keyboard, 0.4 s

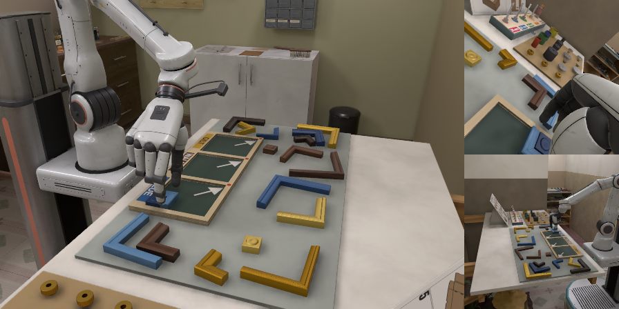R -139 413 715, -2 100 -7, -23 -7 -97, 40, tips 21 24 177, 21 108 178, 9 62 105, -14 58 92, -30 56 84. Base. Camera 472, 0 42 91, 100 0 0

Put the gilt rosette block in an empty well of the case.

> d31 r28 s25 x13 thumb 0 6 0 index 0 -7 0
